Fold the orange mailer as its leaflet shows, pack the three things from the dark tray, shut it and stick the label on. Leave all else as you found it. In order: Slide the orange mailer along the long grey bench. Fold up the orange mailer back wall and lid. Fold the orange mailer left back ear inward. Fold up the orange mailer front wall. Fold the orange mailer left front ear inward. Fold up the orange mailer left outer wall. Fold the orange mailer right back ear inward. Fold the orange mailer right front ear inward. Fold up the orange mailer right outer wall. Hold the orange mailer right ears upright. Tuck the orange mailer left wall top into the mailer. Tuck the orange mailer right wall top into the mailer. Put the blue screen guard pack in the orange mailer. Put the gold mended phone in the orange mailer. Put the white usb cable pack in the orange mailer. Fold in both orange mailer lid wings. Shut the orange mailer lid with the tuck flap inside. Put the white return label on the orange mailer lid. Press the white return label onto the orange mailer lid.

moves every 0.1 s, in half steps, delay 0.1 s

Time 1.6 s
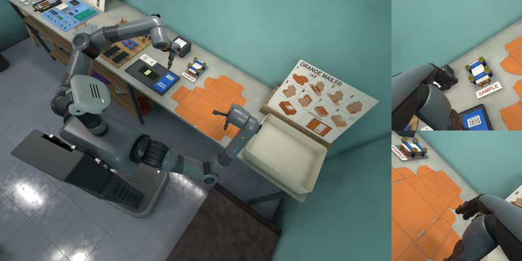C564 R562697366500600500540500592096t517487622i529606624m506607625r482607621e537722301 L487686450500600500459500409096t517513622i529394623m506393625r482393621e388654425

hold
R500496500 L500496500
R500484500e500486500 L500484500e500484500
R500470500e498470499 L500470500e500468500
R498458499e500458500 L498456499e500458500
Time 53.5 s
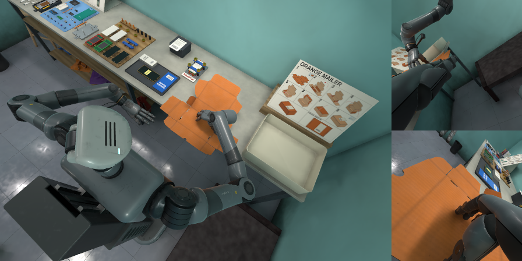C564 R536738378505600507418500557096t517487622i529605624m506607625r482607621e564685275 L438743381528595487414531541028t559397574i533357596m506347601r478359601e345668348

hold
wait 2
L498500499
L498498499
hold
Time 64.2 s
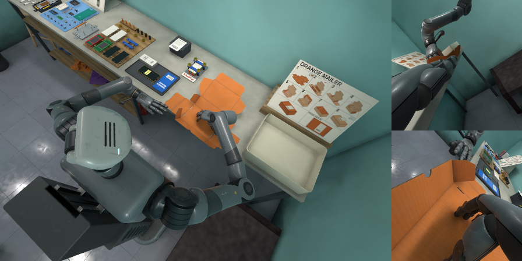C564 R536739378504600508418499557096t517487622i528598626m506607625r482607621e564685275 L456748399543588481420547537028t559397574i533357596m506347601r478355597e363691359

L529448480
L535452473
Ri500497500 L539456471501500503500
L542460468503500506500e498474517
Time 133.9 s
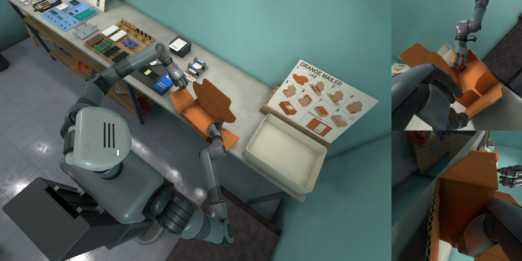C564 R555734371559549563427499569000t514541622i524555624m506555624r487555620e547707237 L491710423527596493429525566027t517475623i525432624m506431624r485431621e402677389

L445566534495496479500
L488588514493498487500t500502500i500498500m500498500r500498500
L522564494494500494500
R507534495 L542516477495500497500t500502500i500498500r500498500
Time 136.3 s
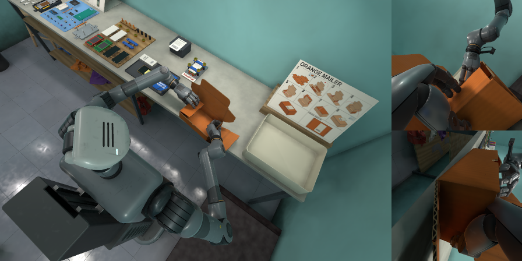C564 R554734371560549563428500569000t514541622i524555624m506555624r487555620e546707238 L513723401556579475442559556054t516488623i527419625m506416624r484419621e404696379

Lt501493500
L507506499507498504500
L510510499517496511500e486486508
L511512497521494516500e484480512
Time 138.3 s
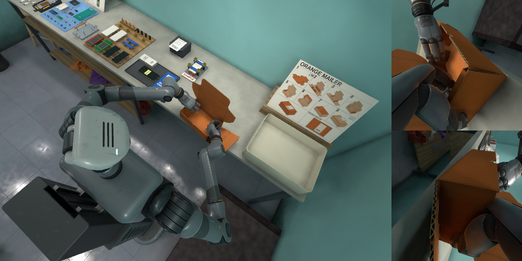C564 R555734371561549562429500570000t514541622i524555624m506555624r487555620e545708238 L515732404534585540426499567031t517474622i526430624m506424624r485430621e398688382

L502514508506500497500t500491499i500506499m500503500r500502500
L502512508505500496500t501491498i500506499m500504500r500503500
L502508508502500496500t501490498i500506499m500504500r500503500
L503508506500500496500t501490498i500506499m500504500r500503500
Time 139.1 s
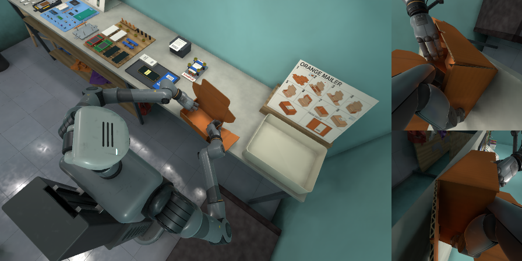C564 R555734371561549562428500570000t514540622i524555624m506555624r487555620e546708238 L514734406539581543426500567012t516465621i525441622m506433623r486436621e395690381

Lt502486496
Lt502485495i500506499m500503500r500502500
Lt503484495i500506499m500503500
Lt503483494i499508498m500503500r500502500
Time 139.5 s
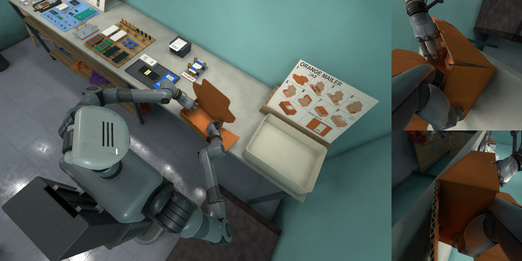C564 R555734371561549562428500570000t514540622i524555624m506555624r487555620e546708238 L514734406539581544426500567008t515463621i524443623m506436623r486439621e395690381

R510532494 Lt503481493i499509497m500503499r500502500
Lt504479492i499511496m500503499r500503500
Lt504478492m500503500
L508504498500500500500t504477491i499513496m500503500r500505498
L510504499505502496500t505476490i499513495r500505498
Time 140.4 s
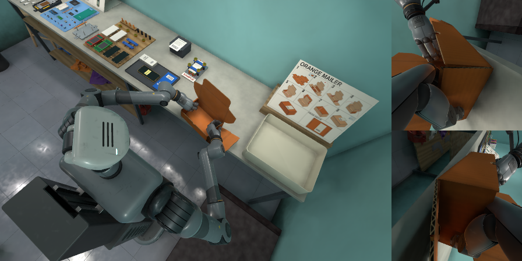C564 R555734371561549562429500570000t514540622i524555624m506555624r487555620e545708238 L516734407549571550428501570005t515463622i524443623m506441622r486441621e392692378

R506532497 L507506504521502482500t504483494
L505508503520500479500i499509497m500501500
L505510503520500479500
L504518502517500486500
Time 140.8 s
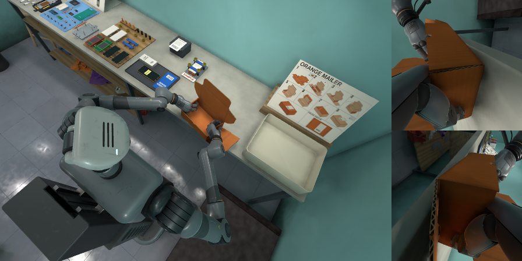C564 R555734371561549562429500570000t514540622i524556624m506554624r487555620e545709238 L516734407557558558429501570005t517464622i524443624m506441622r486441621e389695375

L504530502512502491500t501483494i500507497m500499500
L504540505t502482493i499508496
L503548504508502493500i499508497r500503499
L503554504510502490500
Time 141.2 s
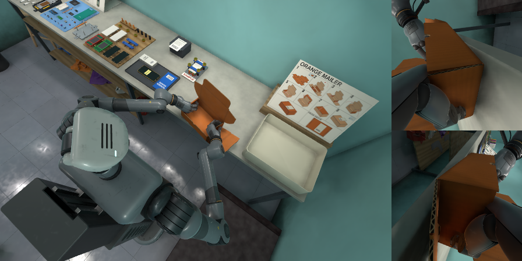C564 R555733371562548562429500570000t514540622i524556624m506554624r487555620e544709238 L516733407558555560428500570006t518464623i524444623m506440622r486442621e389697373

R506506506499500502500 L506506506499500502500
R505506507500500500500
R505506507 Lt502483493
hold
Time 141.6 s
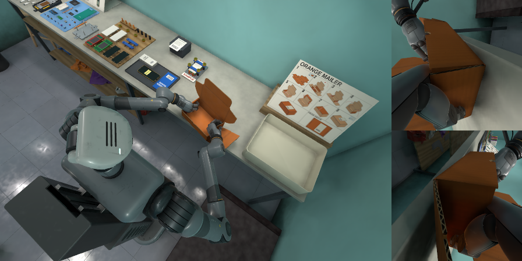C564 R556734372562550560430500572000t515540622i524556624m506554624r487554620e545709239 L517734408555560558428499569006t517464622i524443624m506440622r486442621e390696375

Lt502483494
hold
Rt502510497i499494498m500498499 Lt503479492i499510496m500501500
R500506500t500502500i500499500m500499500 L500504500i499511495r500504499
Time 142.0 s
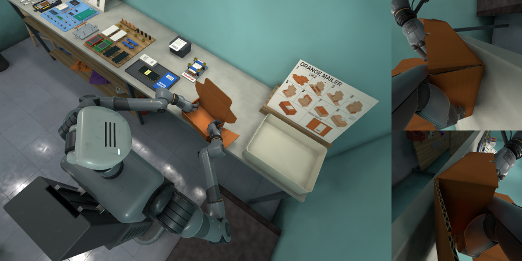C564 R556733372562549561430500571000t515540622i524556624m506555624r487554620e545709238 L517734407556558559428500569006t517464623i524443624m506440622r486442621e389697374

R500504500t500499500i500501500m500501500r500501500 L502502501t503477491i499513495m500503500
R500500500t500499500i500501500m500502500r500502500
R500498500t500501499i500499499m500500499r500501500 Lm500502499r500505498
R502496501t501501500i500500499m500501500
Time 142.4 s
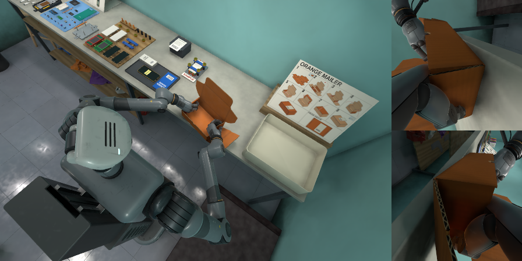C564 R555733372562549562429500571002t514538623i524557625m506556624r487556620e545709238 L517734407557558559428500569005t517463623i524443624m506441623r486442621e389697374

R502496501t501498499i500504500m500504500r500504500
R502494501t501492500i501509500m500508500r499508500 L499504502
R501494498t501493500i500505500m500505500r500506501
R501494498t501490501i501506501m500507501r499508501
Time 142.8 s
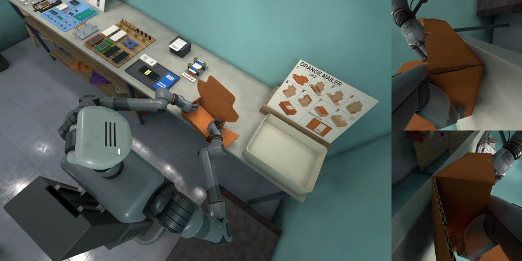C564 R556732372562548562429500571012t515533622i525563624m506561624r486561620e545708238 L517733407557557559428500570005t517463623i524443624m506441622r486442621e389697374

R502494496t501494501
R499490493t501494501i501506501m500507501r499507500
R492480485i500503500m500504500r500504500
R481462469t500497500i500503500m500504500r500503500
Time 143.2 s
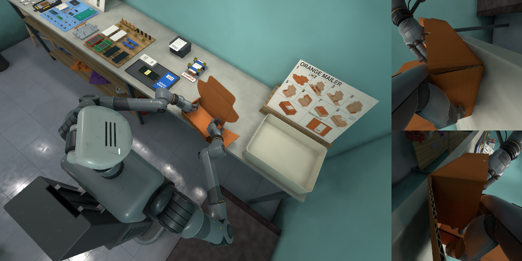C564 R555729369562548562429500571027t517525624i526569625m506569625r485569621e546707236 L517734407557557559428500570005t517463623i524443624m506441622r486442621e389697374

R476448457496500507500t500499500i500500499m500501500r500501500
R480444453489502521500r500499500
R487446457482502533500t500502500i500498500r500498500 L494504506502498496500
R492454459478502540500t501507499i500496500m500499500 L483504514502494496500
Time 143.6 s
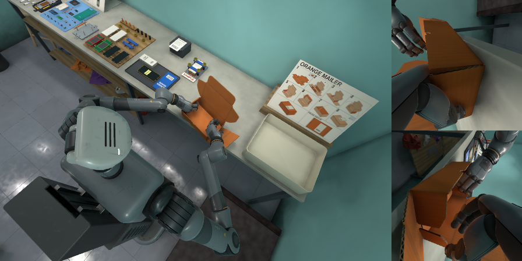C564 R551719361557558559430496571029t517524624i526569624m506570625r485570621e550701230 L517733407557557559428500570005t517463623i524443624m506441622r486442621e389697374

R498460462476502544500t500503500i500498500m500497500r500497500 L470506522501488498500
R497462464475502546500t500506499i500498500r500498500 L461506529501486498500
R504466475476498544500t500499500i500501500m500499500e538418493 L459506530501484498500
R527478501482488538500m500499500e533436518 L458506532501484498500
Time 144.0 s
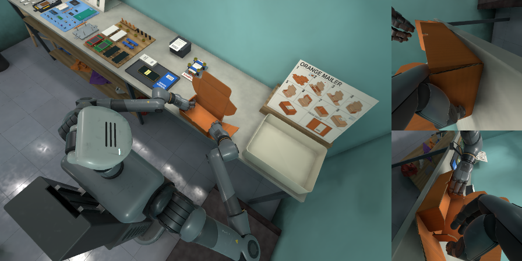C564 R550712352535582546433488573021t517529623i525566625m506567625r486567621e561682226 L511733412552557564422501563005t517463623i524443624m506441622r486442621e386698371

R546486525487480532500t500497501e531462540 L459506530501484498500
R554488534488476530500e527490560 L463506530503486499500
R553490533488476530500e518516571 L470508525503488499500
R548490533490476531500e513526577 L482512515
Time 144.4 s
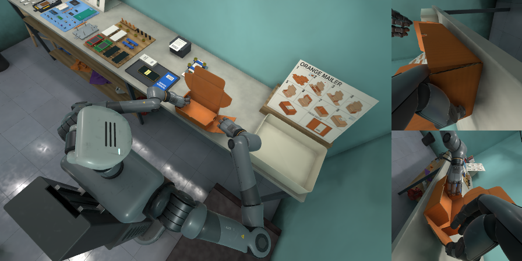C564 R558709356508591540427479565024t517527624i525567624m506567625r486567621e567674233 L503733417545557569416501554005t518463623i524443624m506441622r487443621e381701366

R545492531491476529500t500499500m500501500r500501500 L492514507
R539494528490478527500 L495518504
R529498522492484519500 L495520504
R516498513497492510500 Lt502478491i499515494m500501500r500502499
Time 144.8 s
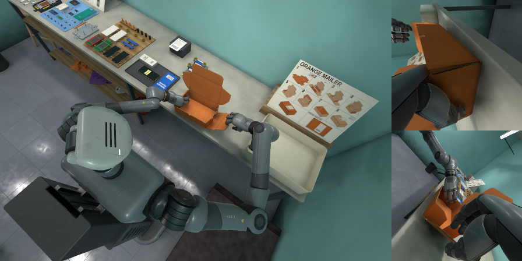C564 R567707362482593532422466552025t517526624i525567624m506568625r486568621e570679254 L502734418543558569415501552005t518463623i524442624m506442622r487444620e381701365

hold
hold
hold
L498518504508500502500
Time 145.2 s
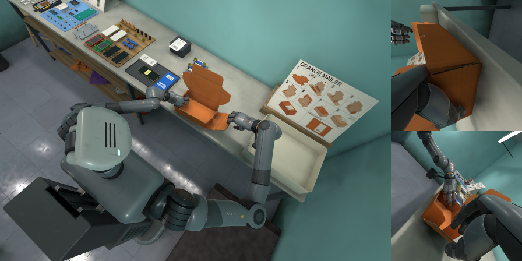C564 R568707362480593532422465552025t517526624i525567624m506568625r486568621e570679255 L502734418543558569415501552005t517463623i524442624m506442623r487444620e381701365

L498518504511500506500t501480492i499514494
R501502503 L499518502511500508500r500501500
L499518502512500511500t501481493i499513495
L499518502513500509500m500500501
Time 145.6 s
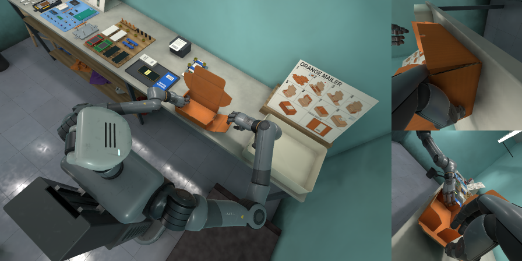C564 R568707362481593532422466552025t517526624i525567624m506568625r486568621e570679255 L503734418540558571415494552005t517463623i524443624m506442623r487443621e382702365

L498518504511502508500t502482493r500502499
hold
hold
hold
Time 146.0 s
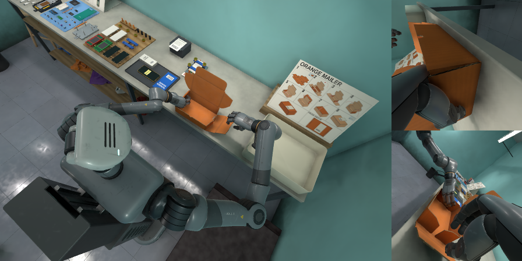C564 R568707362481593532422466552025t517526624i525567624m506568625r486568621e570679255 L503734417537557573416488552005t517463623i524442624m506441624r487444620e384703365

R524518497501502498500i500501500
R549536490502502496500t500499500m500501500r500501500
R560554487504502497500
R555566491505502498500
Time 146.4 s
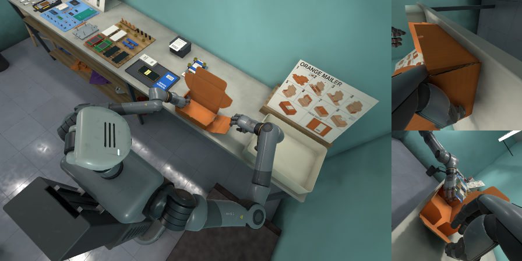C564 R574711361482593534422466552026t517525624i525568624m506568625r486568621e569680255 L503734417537557573416488552005t517463623i524442624m506441624r487444620e384703365

R531580501504502502500 Lt501482493m500501499r500500501
R507580513503500504500t500498500i500502500m500502500r500502500
R482542524504500505500e491516516
R467498532504500505500i500502500m500502500r500502500 Lr500502499
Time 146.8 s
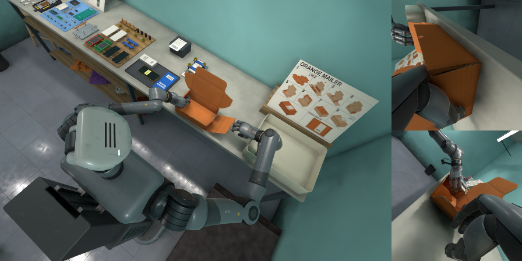C564 R578727362480591537423462551029t517524624i526570624m506570625r485570621e566686258 L503734417537557573416488552005t517463623i524442624m506442623r487444621e384703365

R459476537503500504500t500498500i500503500m500503500r500503500
R458474539503500504500i500502500r500502500
R460474535t500495500i500504500m500505500r500504500
R463478530501500503500t500498500i500502500m500503500r500501500
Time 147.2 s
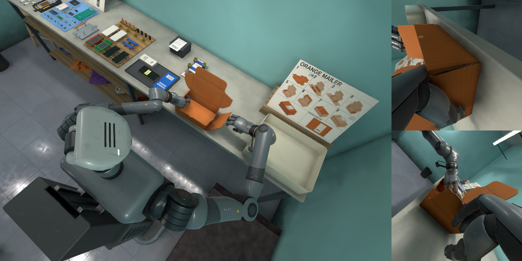C564 R570722369478589539424459550034t517522624i526572625m506572625r485572621e566686260 L503734417537557573416488552005t517463623i524442624m506442623r487444621e384703365

R468482526t500494500i500505500m500506500r500505500
R471486523t500498500i500502500m500502500r500502500
R471488523501502503500t500494500i501506500m500506500r499506500
R471490523504500505500t500498500i500502500m500502500r500502500
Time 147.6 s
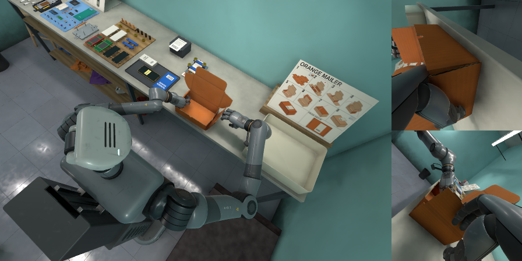C564 R562718374477589540425458551044t516517624i526577625m506578625r485577621e566687263 L503734417537557573416488552005t517463623i524442624m506442623r487444621e384703365

R471496523505500507500t500494500i501506500m500508500r499506500
R469500524506500510500t500498500i500501500m500504500r500502500
R465510527508500514500t500494500i500505500m500508500r500505500e488518509
R461520529513500518500t500498500i500502500m500504500r500502500e482526513
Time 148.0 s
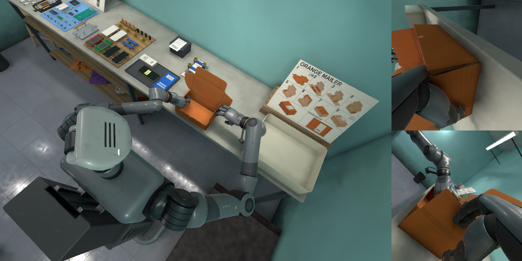C564 R556717378472586543427452549052t516513624i527581625m506583625r484581621e564689264 L503734417537557573416488552005t517463623i524442624m506442623r487444621e384703365

R459530530513500518500m500504500
R459534530510500515500t501502500i500499500m500498500r500498500
R464532528503500504500t501504500i500499500m500499500 Lm500499500r500501500
R471526523497500496500t501512499i500495500m500496500
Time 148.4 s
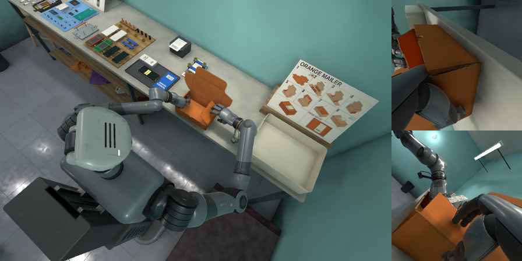C564 R548722384462578550434439544055t517512624i527580624m506586625r484582621e560695268 L503734417537557573416488552005t517463623i524443624m506442623r487444621e384703365

R483516514t501519497i499491499m500494499
Rt500497500i500503501m500496500
Rt500491500
Rt500489500i501506500
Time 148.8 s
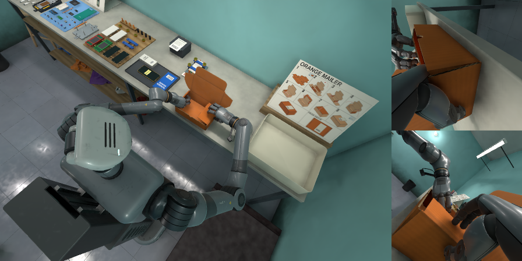C564 R545724386464579549433441545048t517516623i527580625m506581624r484581621e558696270 L503734417537557574416488552005t517463623i524443624m506441623r487444621e384703365

R500504504t500495500i500504500
Rt500499500
Rt500501500i500501500
R500504504497500494500t500503500r500499500
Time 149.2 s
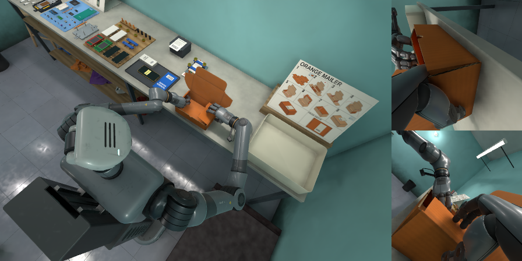C564 R545724386464579549433441545054t517511623i527583625m506581625r484581621e558696270 L503734417537557573416488552005t517463623i524443624m506441623r487444621e384703365

R501506507494502485500t500509500i500496500m500498500
R500508509492504477500t501517498i499491499m500495499r500498500
R499510511489504474500t502527494i499484498m500491498
R500508512489504474500t501519496m500493499r501494500
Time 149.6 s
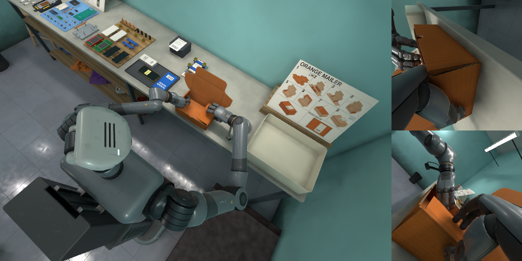C564 R545726387477586545426454549037t518523622i526579624m506576624r484580621e561693270 L503734417537557574416488552005t517463623i524443624m506441623r487444621e384703365

R498508512491502475500t500510499i499491500r501493500
R495508513491502475500t500502500i500498500m500500501r500497500
R496510511494504474500t500498500i500504500m500503500r500504500e512478507 Lt502481493i499512495m500501500r500502499
R499512511496504473500t500500499i500502500m500500499r500503500
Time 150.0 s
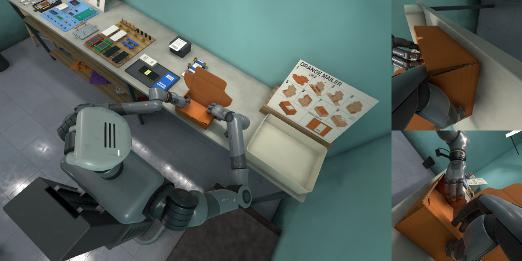C564 R545727388492591540421470553031t518526622i526574624m506573624r485575621e562690271 L503734418536557574415487552006t517464623i524443624m506441623r487445621e384703365

R501516510497502471500t500501500m500499500r500499500
R503518511497502471500t499497501i500500501m500502501r501494500
R504516509499502472500t499502501i500497500m500501501
R506516506500502475500
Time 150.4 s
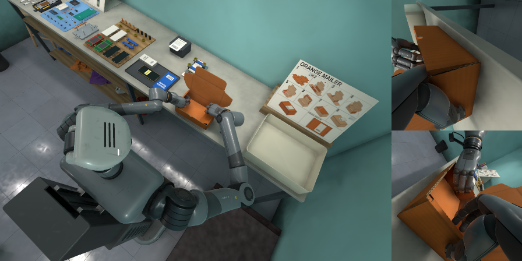C564 R546730390514591539417489555036t517524623i526578625m506574624r485573621e564686272 L503734418536557574415487552005t517464623i524443624m506442623r487445621e384703365

R507518504501502478500t500504499m500499500r500498500
R507518504502502480500t500503499i500496500m500498500r500498500
R508516502502500483500
R509516500503500486500
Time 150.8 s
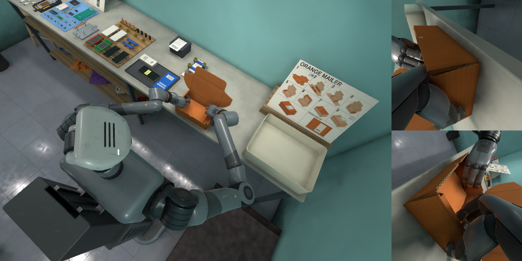C564 R547732390527587540417500555029t517528622i526575624m506573624r485570621e564687271 L503734418536557574415487552005t517464623i524443624m506442623r487445621e384703365

R509516500504500489500t500501500i500497500m500499500r500499500
R507514499507500492500t500501500
R507510499506500494500t500503500i500497500m500499500r500499500
R507508499505500496500t500504500i500496499m500498500r500499500
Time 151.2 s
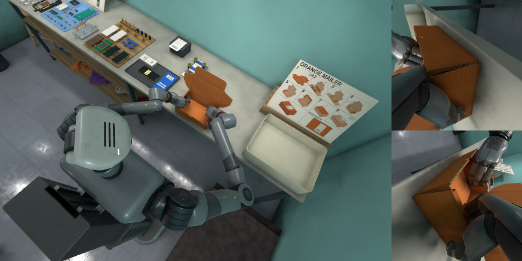C564 R549734389532584544417503555027t517529622i526574625m506572624r485569621e564688270 L503734418536557574415487552005t517464623i524443624m506442623r487445621e384703365

R506508501505500498500t500505499i500495499m500498500r500498500
R505506503506500501500t501505499i500494499m500497500
R505506503506500501500t501505499r500498500
Rt501505499i499494499m500497499
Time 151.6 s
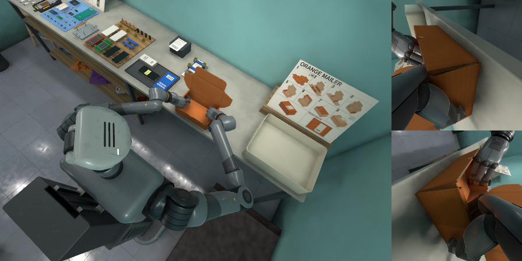C564 R549735389533581548417501555019t518535621i526571624m506570624r486567621e563690267 L503734418537557574415487552005t517464623i524443624m506442623r487445621e384703365

Rt500505499i499493499m500497499r500499500
R505504503t500505499i499493499m500496499r500498500
Rt500506499i499492499
Rt501507498i499491499m500496500
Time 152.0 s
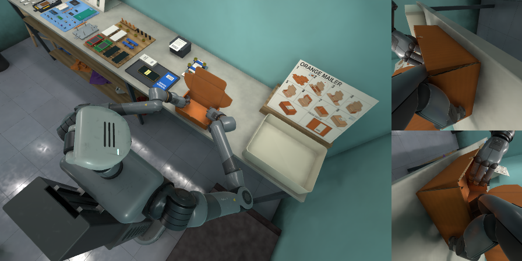C564 R549735389533581548417500555015t518537621i526570624m506568624r486566621e563690267 L503734418537557574415488552005t517464623i524443624m506442623r487445621e384703365

Rt501508497i499490498m500495499r500497499
Rt501510497i499489498m500494499
Rt501511496r500497499
Rt501512495i499489497m500494498
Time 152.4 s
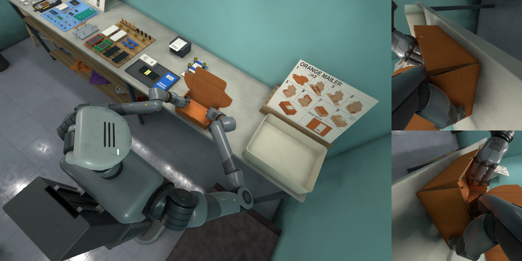C564 R549735389532581548417500555012t518538621i525568624m506567624r486565621e563690267 L503734418537557574415487552005t517464623i524443624m506442623r487445621e384703365

Rt502514495i499489497m500494498
Rr500497499
Rt502514495
Rt502514494i499491498m500495499r500497499
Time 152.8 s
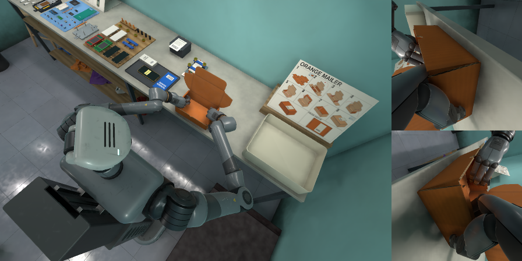C564 R550735389533581548417501555005t518542620i525563623m506564623r486564620e563690267 L503734418537557574415487552005t517464623i524443624m506442623r487445621e384703365

Rt502515494i499491498m500494499
Rt502516493r500497499
Rt502518492i499490497m500493498
Rt503519491i499489496r500497499
Rt503520491i499488496m500492497
Rt503521490
Rt503522489i499487495
Rt504524488m500491497r500497499
hold
R502502505501500498500t504525488i499486495r500496499
R502504505507500495500t504522490i499487496m500492497r500497499 Li499513495r500501500
R500506504517500489500t503519491i499489496
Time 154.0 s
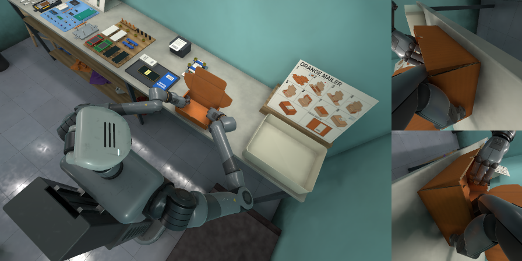C564 R550735389533580549416501555004t517542621i525562624m506562624r486563620e563690267 L503734418537557574415487552005t517464623i524443624m506442623r487445621e384703365

R500506504524500486500t503517492i499490497m500493497
R500508504526498482500t503516493i499491497r500498500 Lt503480492r500499500
R501508503527498480500t503515494i499492498
R499510502527500480500m500494498 Li499512495r500501499
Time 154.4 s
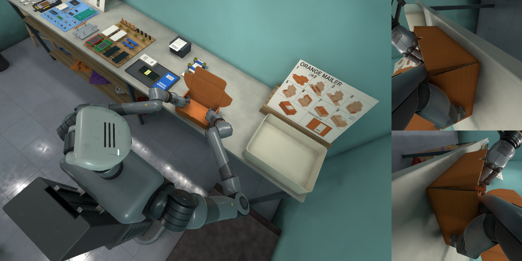C564 R550735390541567562416501554004t517541621i525562624m506562624r486563621e561694262 L503734418536557574415487551005t517464623i524443624m506442623r487445621e384703365

R500516500522500485500t502515494i500493498r500497499
R500528500517498489500m500495498
R503540499512498491500t500515494i499492497 L498518504503502499500
R503550499512498491500
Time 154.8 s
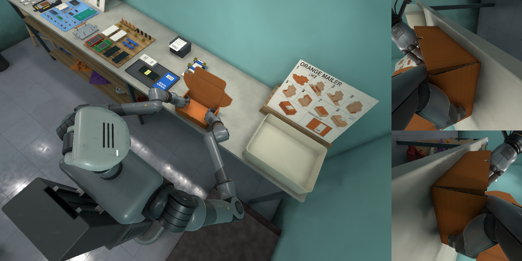C564 R549734390545557568417500555005t520539622i525560624m506561624r486561620e556700258 L502734418536556575415487551005t517464623i524443624m506442623r487445620e384703364

R504556497512498491500
R504562497513498489500 L500518504
R506562497
hold
